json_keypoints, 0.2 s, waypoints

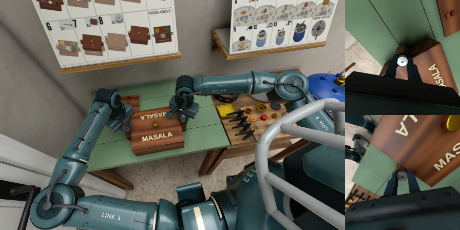R 424 154 95, 0 0 -100, 64 77 0, 24. L 430 407 97, 0 0 -100, 68 -73 0, 24. Base. Camera 77 255 686, 54 -8 -84, -20 -98 -3
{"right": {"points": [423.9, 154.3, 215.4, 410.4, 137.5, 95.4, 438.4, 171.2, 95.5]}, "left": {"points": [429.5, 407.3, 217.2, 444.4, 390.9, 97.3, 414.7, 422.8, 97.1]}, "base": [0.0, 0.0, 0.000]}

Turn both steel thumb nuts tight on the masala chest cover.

{"right": {"points": [423.7, 154.7, 216.4, 416.6, 148.1, 96.4, 431.9, 161.1, 96.4]}, "left": {"points": [429.7, 407.3, 217.2, 435.1, 398.6, 97.2, 424.1, 415.3, 97.2]}, "base": [0.1, 0.0, 0.000]}
